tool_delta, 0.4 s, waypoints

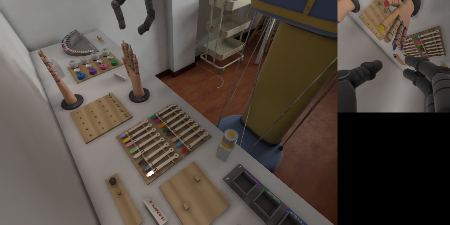R -142 255 642, -22 76 -61, 96 27 -2, 43, tips 0 -35 176, 15 31 178, -15 31 178. Base. Camera 1365, -4 75 66, 100 5 0

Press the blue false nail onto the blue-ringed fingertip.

R497493508482522479503t500500500i500502500m500503500 B500500500
